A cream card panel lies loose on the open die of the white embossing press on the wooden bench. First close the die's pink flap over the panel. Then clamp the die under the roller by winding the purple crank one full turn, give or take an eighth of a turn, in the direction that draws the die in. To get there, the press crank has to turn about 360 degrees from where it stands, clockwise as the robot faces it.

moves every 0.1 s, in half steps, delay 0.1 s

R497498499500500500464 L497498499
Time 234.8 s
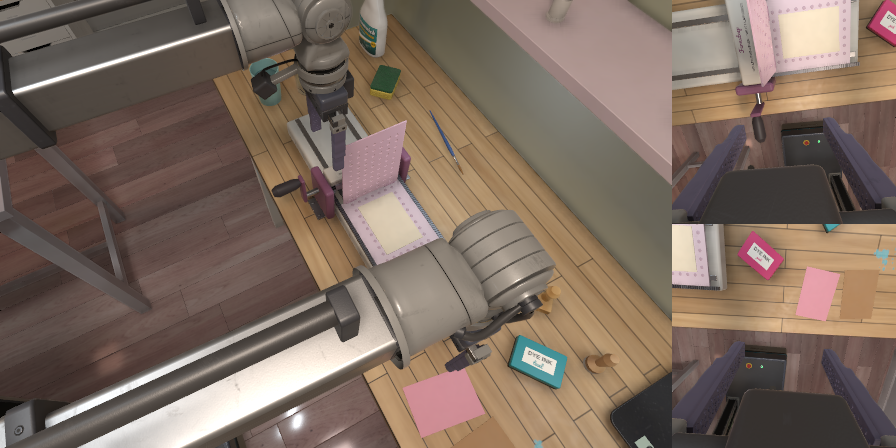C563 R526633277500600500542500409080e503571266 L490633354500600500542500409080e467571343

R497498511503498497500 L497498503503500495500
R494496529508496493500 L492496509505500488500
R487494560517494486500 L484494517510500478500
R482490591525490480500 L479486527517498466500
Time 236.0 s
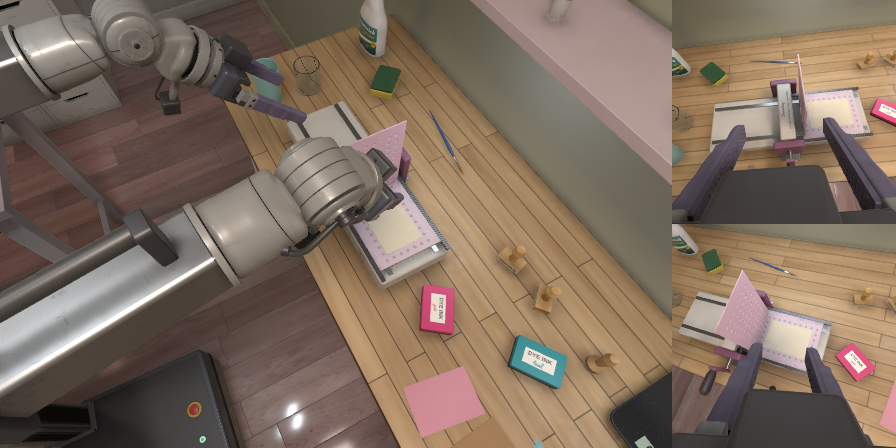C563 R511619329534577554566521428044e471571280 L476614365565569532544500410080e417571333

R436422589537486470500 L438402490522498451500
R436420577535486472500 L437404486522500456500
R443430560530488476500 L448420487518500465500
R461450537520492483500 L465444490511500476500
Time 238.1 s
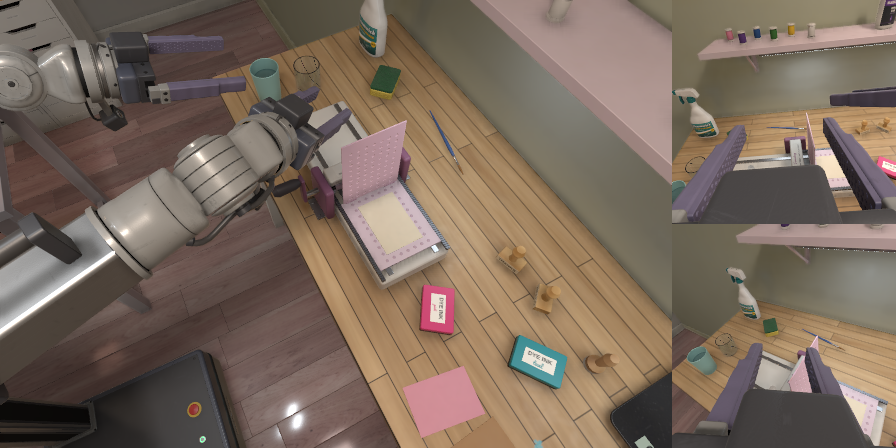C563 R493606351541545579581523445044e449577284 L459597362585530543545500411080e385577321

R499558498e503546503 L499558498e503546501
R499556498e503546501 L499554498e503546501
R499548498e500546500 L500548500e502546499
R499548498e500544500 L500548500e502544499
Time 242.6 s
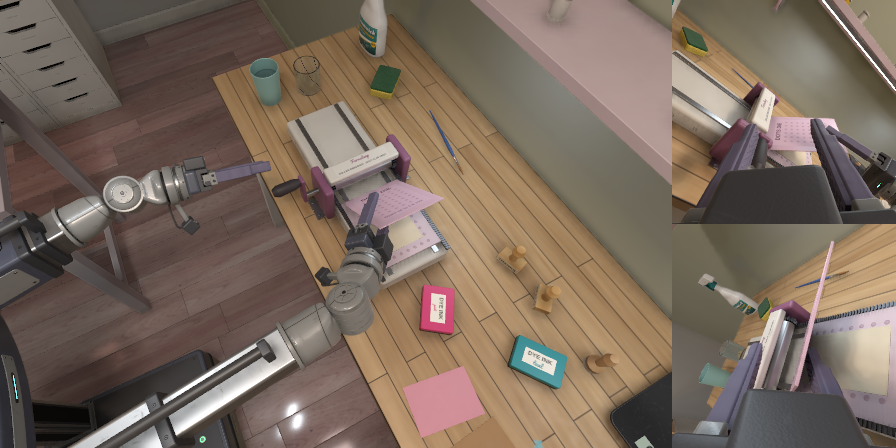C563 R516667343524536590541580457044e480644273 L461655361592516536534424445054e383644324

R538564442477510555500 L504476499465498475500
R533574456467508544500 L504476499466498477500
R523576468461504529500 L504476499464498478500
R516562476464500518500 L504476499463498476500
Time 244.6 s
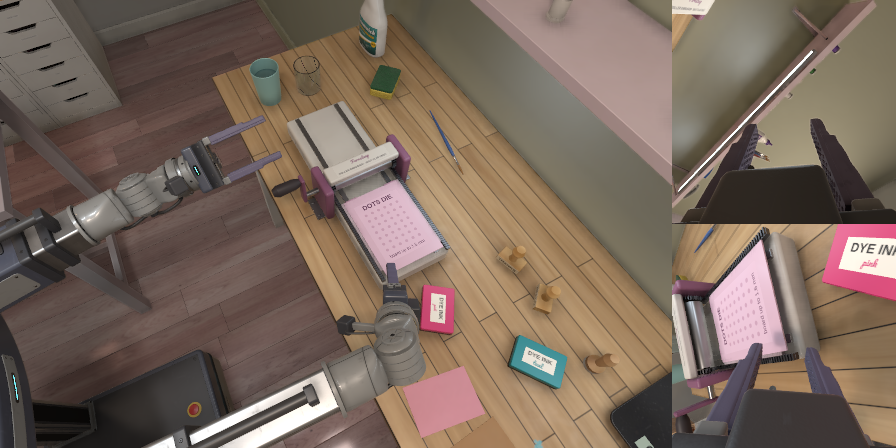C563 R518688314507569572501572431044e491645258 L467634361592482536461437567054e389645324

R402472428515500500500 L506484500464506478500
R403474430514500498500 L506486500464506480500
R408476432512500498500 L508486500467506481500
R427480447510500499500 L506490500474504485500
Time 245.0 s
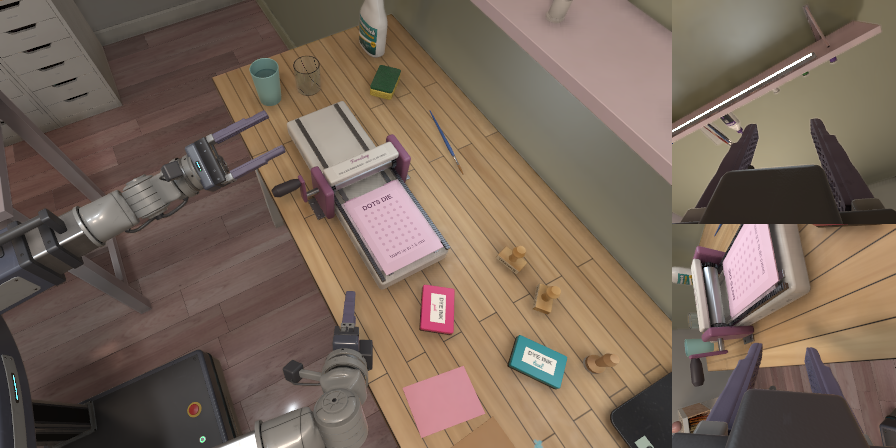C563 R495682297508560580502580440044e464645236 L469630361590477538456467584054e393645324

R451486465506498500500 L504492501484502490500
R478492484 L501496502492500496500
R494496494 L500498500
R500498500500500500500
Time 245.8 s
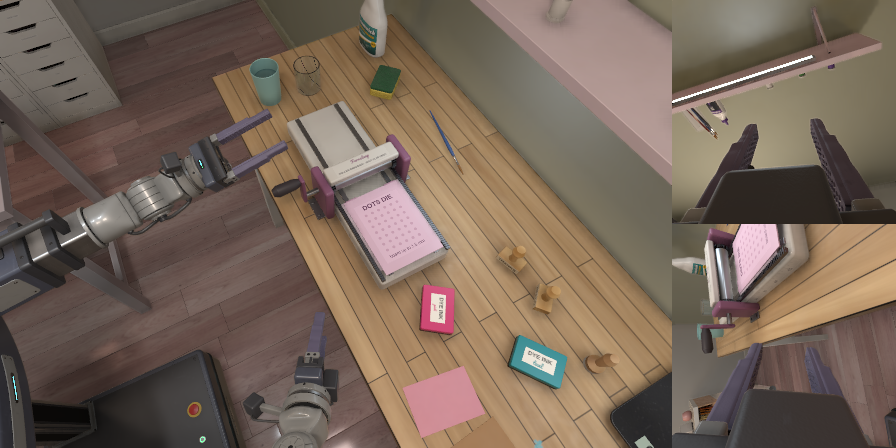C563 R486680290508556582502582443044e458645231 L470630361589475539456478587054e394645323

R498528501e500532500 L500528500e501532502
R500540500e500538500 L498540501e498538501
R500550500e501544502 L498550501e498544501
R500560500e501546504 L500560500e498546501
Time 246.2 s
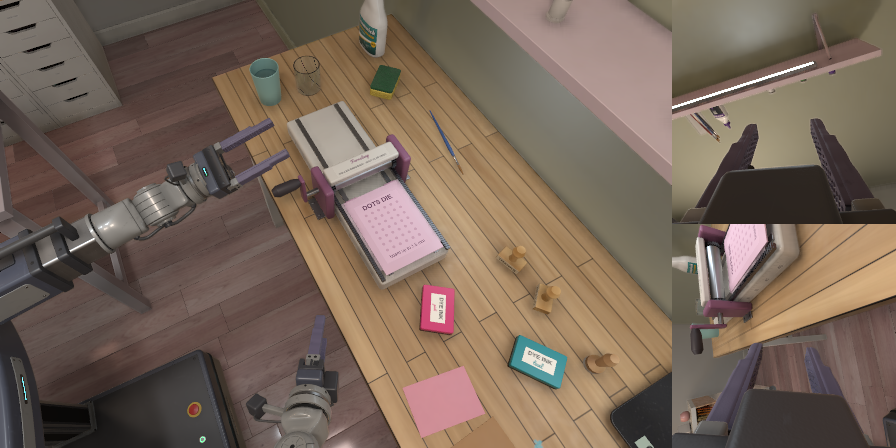C563 R486687290508556582502582443044e458650231 L470636361589476539456478587054e394650323

R499554498e501546502 L500552500e498546501
R499550498e500546500 L500550500e500546500
R499548498e500544500 L500548500e500544500
R500550500e501546502 L499550498e498546501
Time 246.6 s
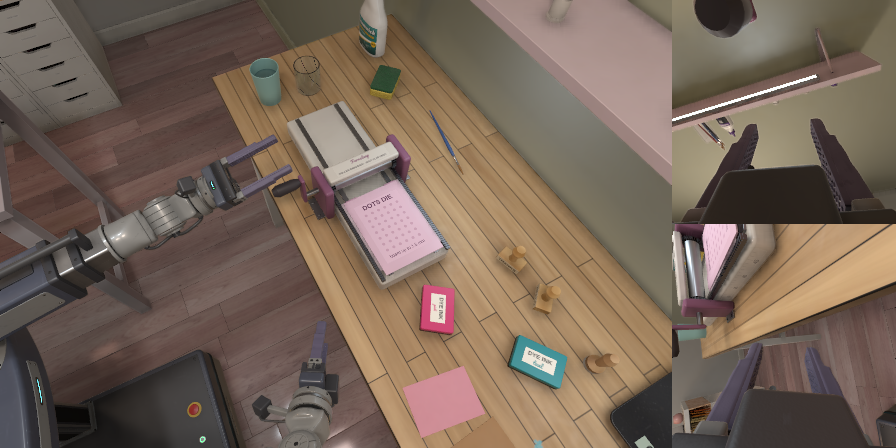C563 R486699290508557581502582442044e458663231 L470648362589477539456478587054e393663323

R500550500e501544502 L499548498e498544501
R500550500e501546502 L500550500e498546501
R500552500e501546502 L500550500e498546501
R500550500e501546502 L498550501e498546501
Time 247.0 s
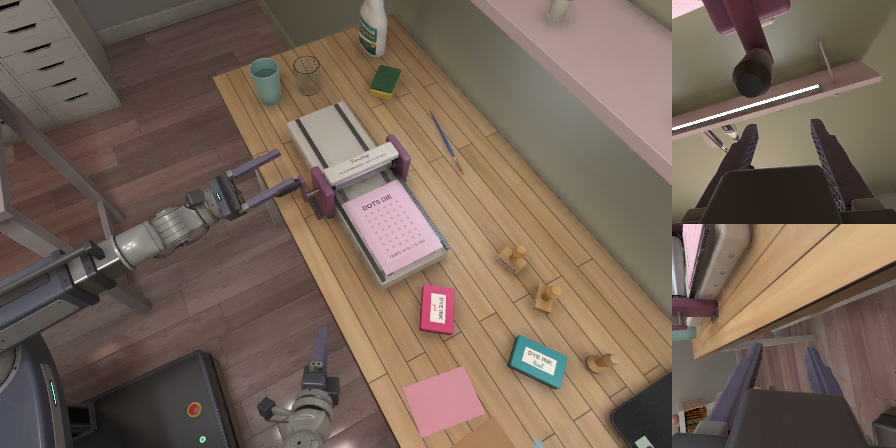C563 R486708290508558581502582442044e458670231 L470657361589477539456478587054e393670323

R500548500e500546500 L498546501e498546501
R499548498e500546500 L500548500e500546500
R499548498e500544500 L500548500e500544500
R498544501e499546498 L499542498e500546500
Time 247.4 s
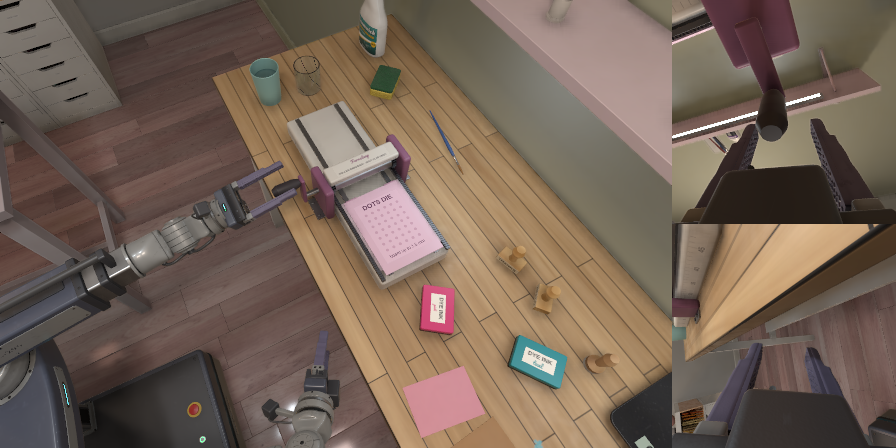C563 R486719290508557582502582442044e458683231 L470668361589477539456478587054e393683323

R498532501e499542496 L499532498e501542502
R500520500e499526498 L500518500e501526502
L500504500
hold
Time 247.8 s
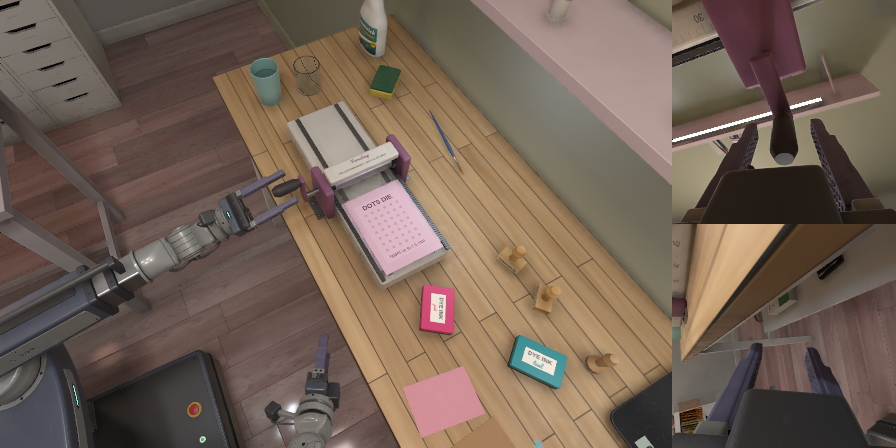C563 R486724290508556582502583444044e458688231 L470673361589475539456478587054e394688323

hold
hold
L500498500500502500469
L502498499
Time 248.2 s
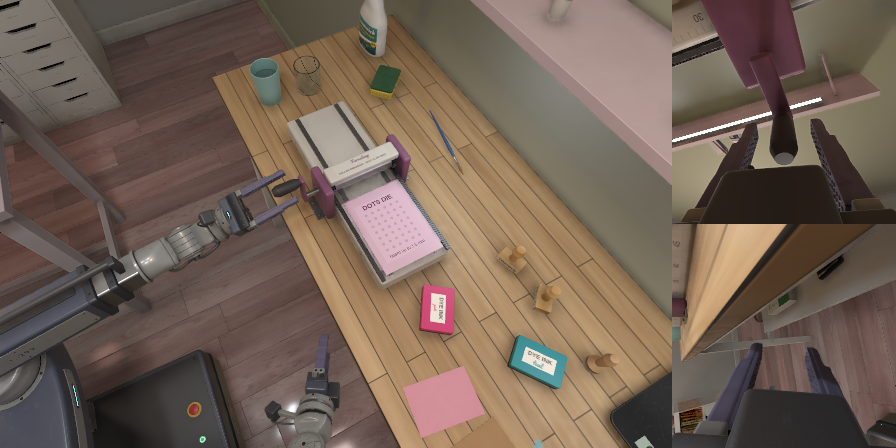C563 R486724290508556582502583444044e458688231 L470673361589475539456478587054e394688323

hold
hold
L503498495508500504500
L505500488519500509500
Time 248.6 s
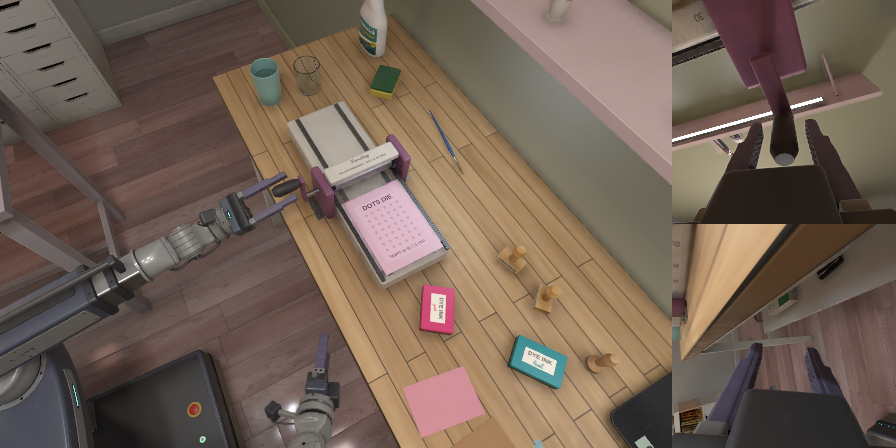C563 R486724290508556582502583444044e458688231 L470673361589475538456478587039e394688324

L510502478536500516500
L515508468551500522500
L519516461564500530500
L520526458573502534496
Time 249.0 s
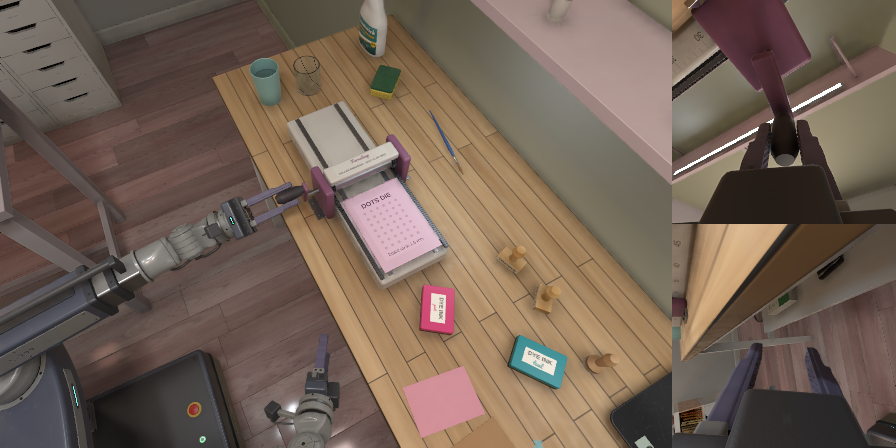C563 R486723290508556582502583444044e458688231 L473674356592477531461448576025e394688323

L518534463576502537500
L515542468575500539500
L510548478575498539500
L506550486575498539500
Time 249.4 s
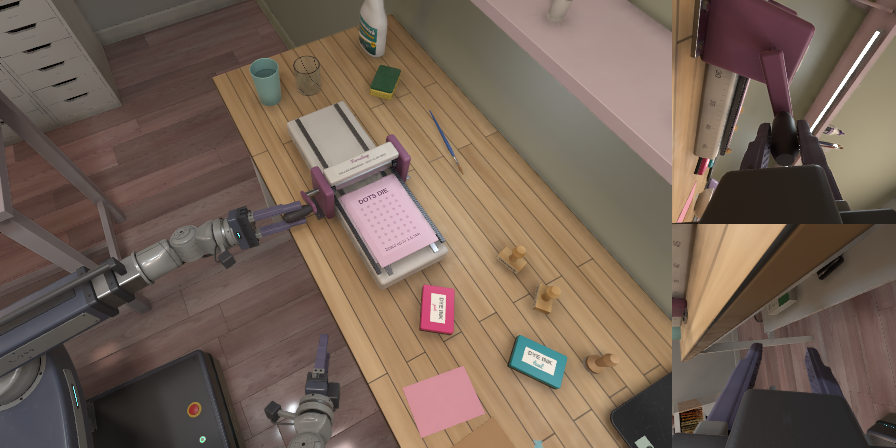C563 R486723290508556582502583444044e458688231 L477682349597489522482408535025e395688323

L503548495575498538500
L499548503576496537500
L495544510576496537500
R500498500 L492542515576498537500
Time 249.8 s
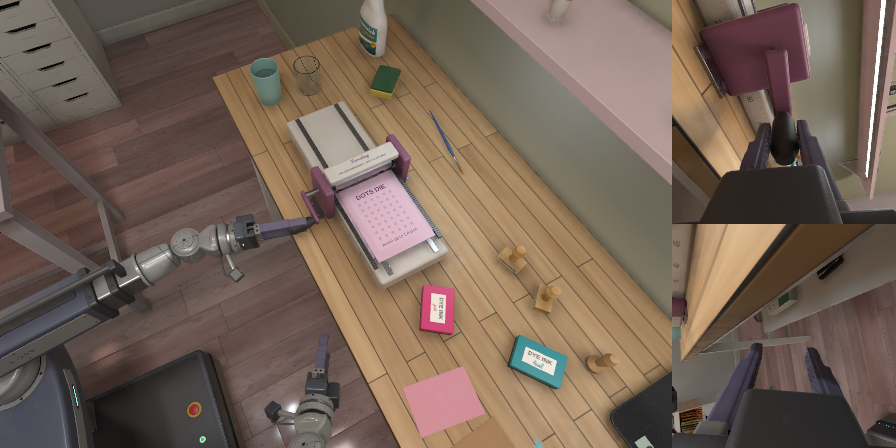C563 R486724290508556582502583444044e458688231 L477693348597507522513404473025e395688321

L489538520576498537500
L489534524576498537500
L486530529577500539500
L483526533579500538500
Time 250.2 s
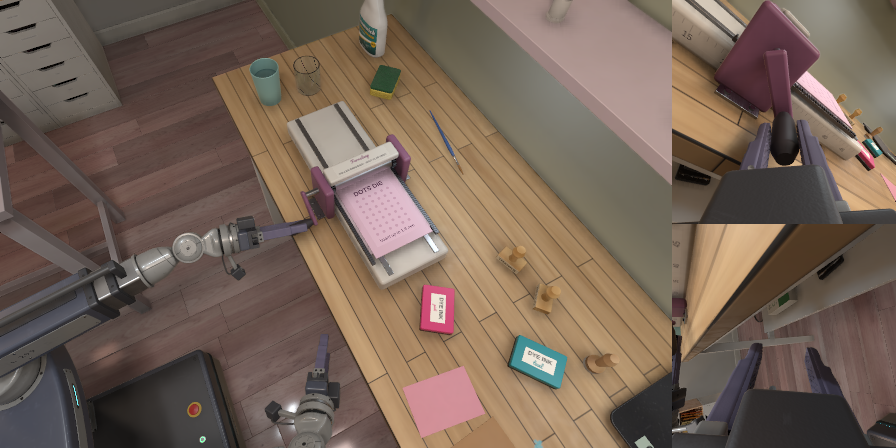C563 R486724290508556582502583444044e458688231 L475700353593519530535439429025e395688321

L482520537577500539500
L481514539577500539500
L479508540577498539500
L479500540577498539500
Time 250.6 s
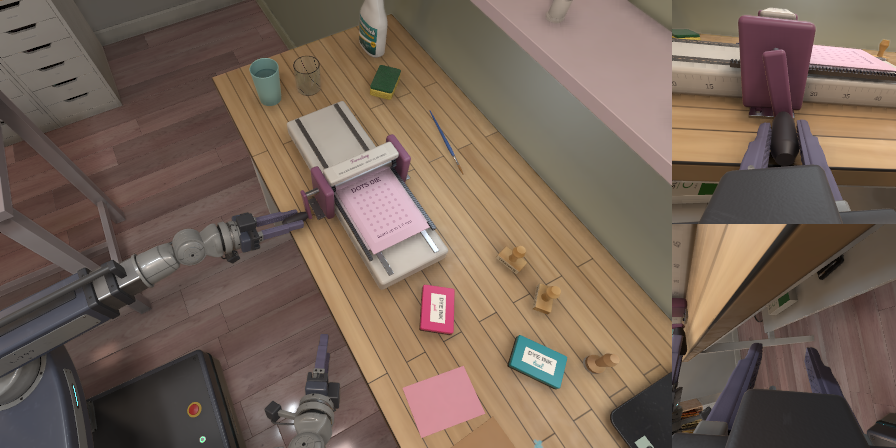C563 R486724290508556582502583444044e458688231 L471704359588524541544489411025e395688321

L479494540577498539500
L481488539577498539500
L482482537578498541500
L483474534578498541500
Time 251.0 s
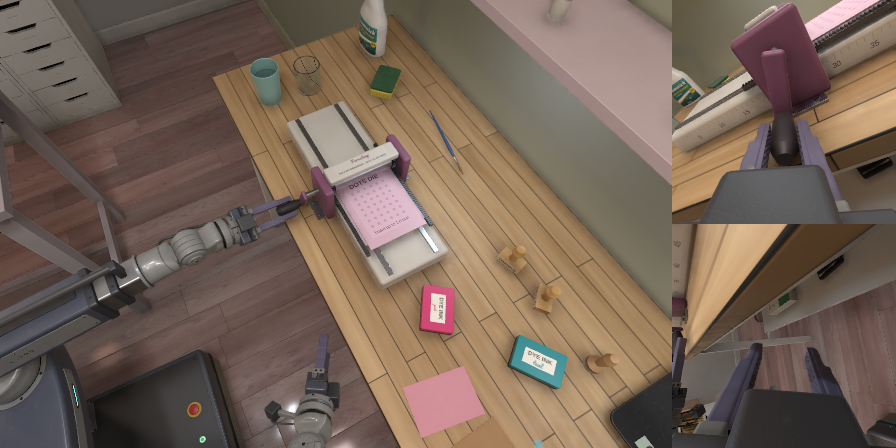C563 R486723290508556582502583444044e458688231 L467702368581522554539549422025e395688321

L485468532578496541500
L486462528577496539500
L488454523576496537500
L491448518575494538500
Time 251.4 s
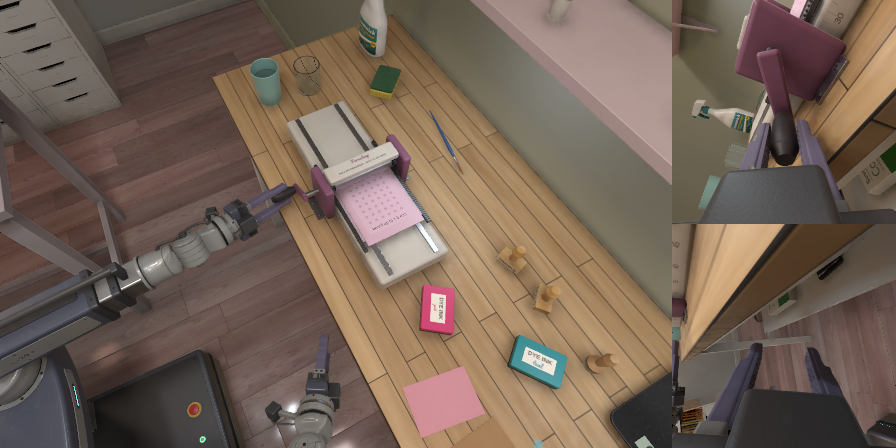C563 R487724290508556582502583444044e458688231 L464696373575512566518591462025e396688320

L495442510576494535500
L500438500576494535500
L506434486576496535500
L511436474576498535500
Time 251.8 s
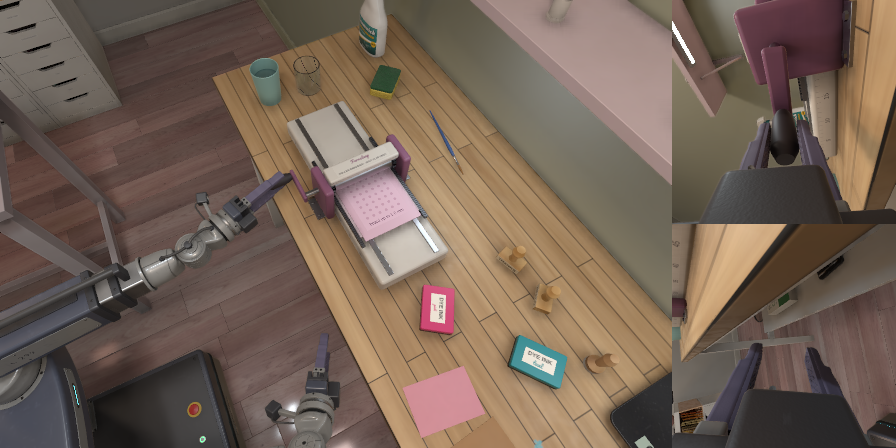C563 R486724290508556582502583444044e458688231 L463686376571495571491598516025e397688319

L519440459576502537500
L525448446574504536500
R499498498 L529462439568506536500
L529478439559506534500
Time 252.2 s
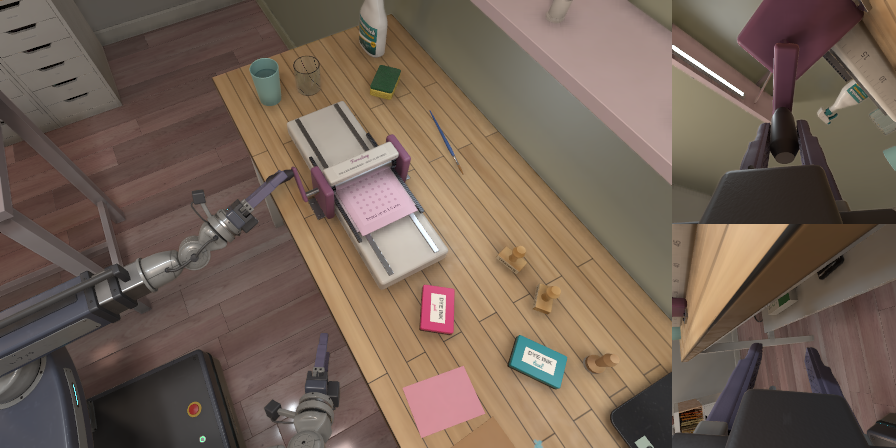C563 R486723290508556582502582444044e458688231 L466675370574478563467570564025e398688318

L525490446541506525500
L519498459524506516500
L512500471511504507507
L508502479501504502506
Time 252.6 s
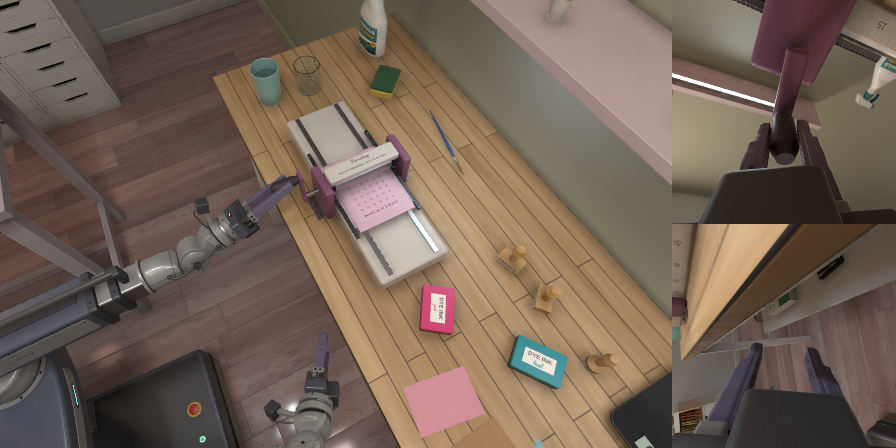C563 R486723290508556582502582443044e458688231 L469673364580475554459542581026e397688317

R501500497 L507502481498502501500
hold
hold
L505500488497502499500
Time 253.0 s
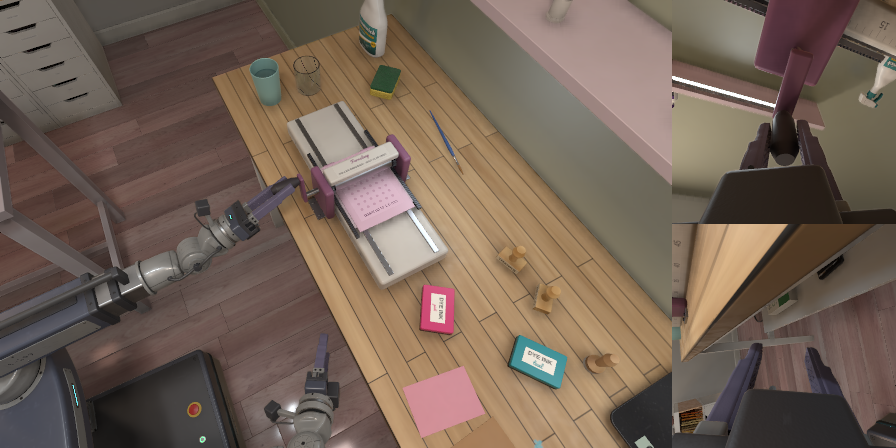C563 R486723290508556582502583444044e458688231 L470673363580475554459542581025e398688317

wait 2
L503500491492502496540
L502500493489502493540
L501500496487500493540
L494496502489498491540
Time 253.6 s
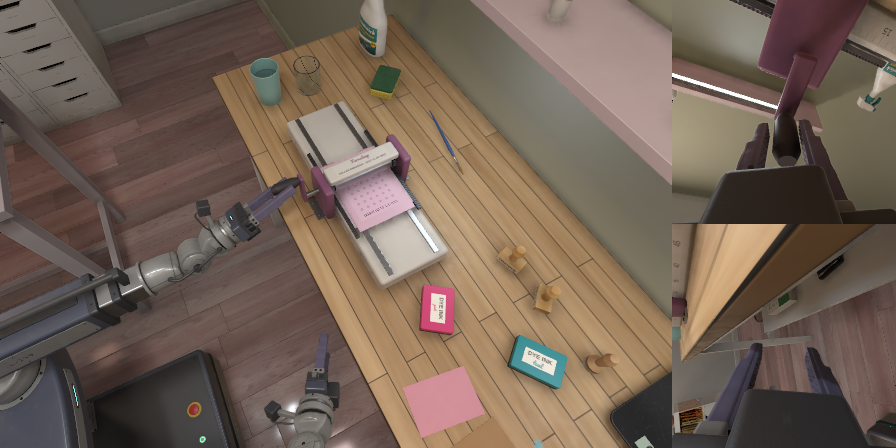C563 R486724290508556582502583444044e458688231 L470673362580475554460546579034e398688317

L487490506493498492540
R500498500 L478482505500496492532
R499498498 L461468502506492486500
L446456500509488481500
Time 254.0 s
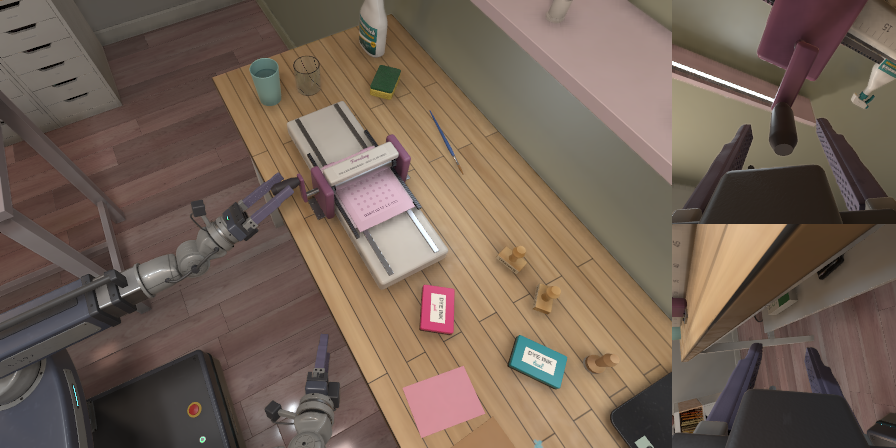C563 R486724290508556582502583444044e458688231 L467671363577472557461551577070e397688316

L437452499510486478500
R500498500 L439454498511486480500
L451464498508490485500
L470476499505494490500
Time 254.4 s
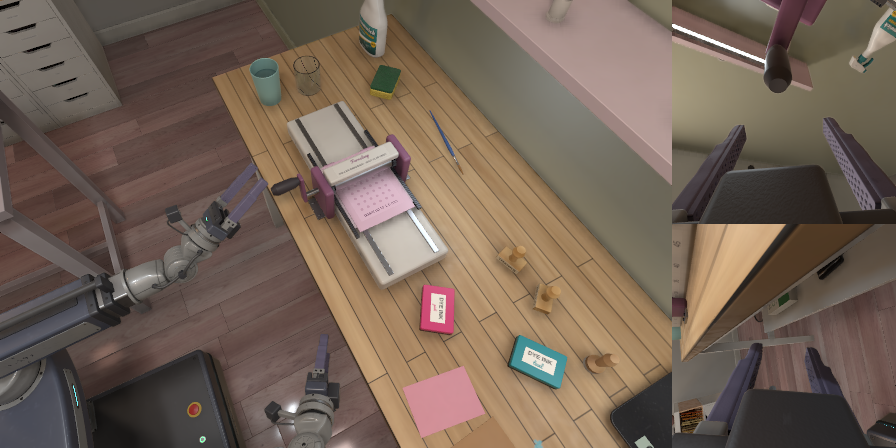C563 R486723290508556582502583444044e458688231 L453661362566457562461550577080e390688312

L485486500502496493500
hold
hold
hold
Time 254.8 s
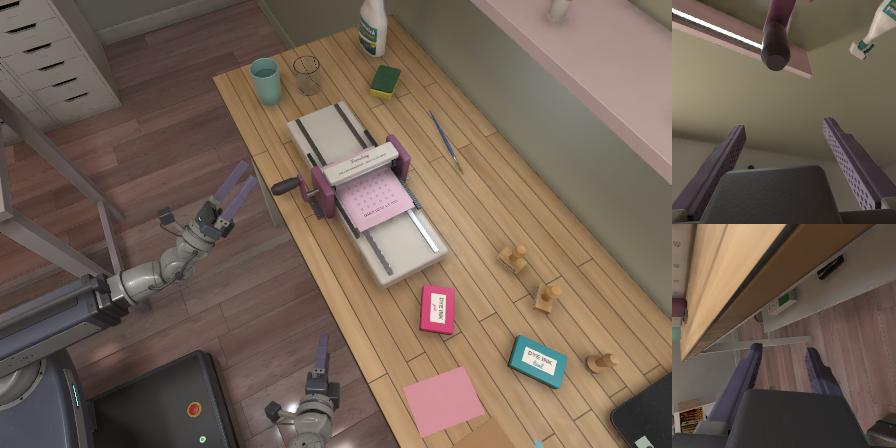C563 R486724290508556582502583444044e458688231 L451660362563454562461551577080e390688312

hold
hold
hold
hold
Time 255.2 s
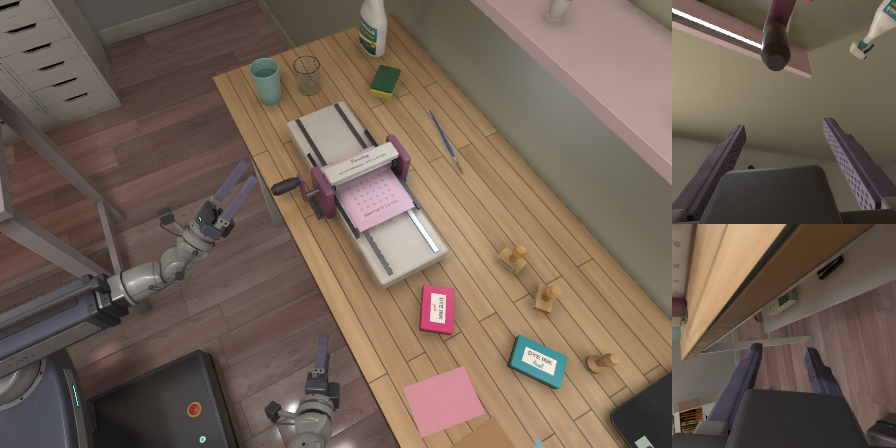C563 R486724290508556582502583444044e458688231 L452660362563454562461551577080e390688312

hold
hold
hold
hold
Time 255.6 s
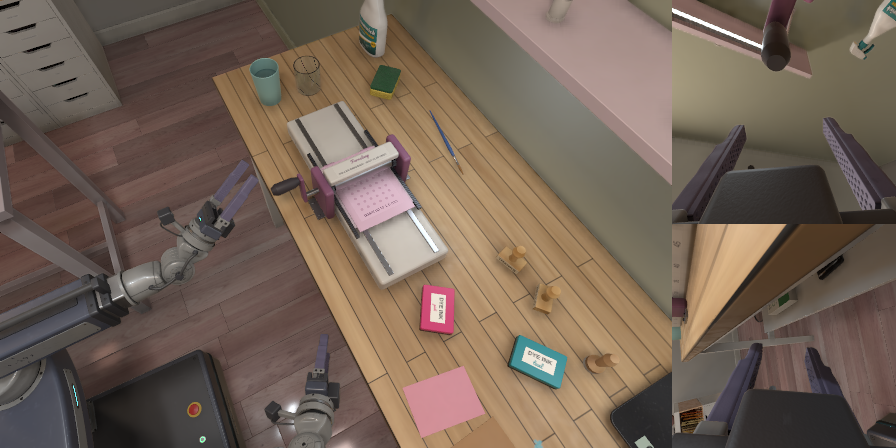C563 R486724290508556582502583444044e458688231 L452660362563454562461551577080e390688312

done
